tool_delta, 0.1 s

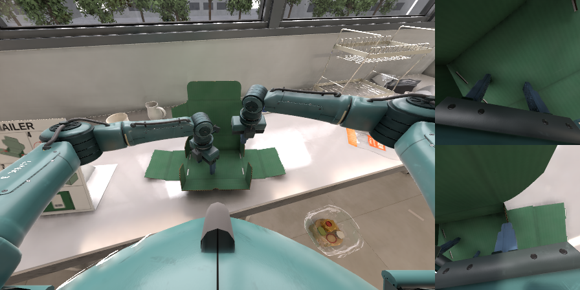R 105 404 423, -1 98 22, 100 0 6, 0. L -48 482 356, 0 100 0, 70 0 -71, 70. Base. Head 0 46. Camera 1327, 0 71 70, 100 0 0

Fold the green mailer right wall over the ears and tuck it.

R501502518500499500500 L499499511499499500501 B500500500
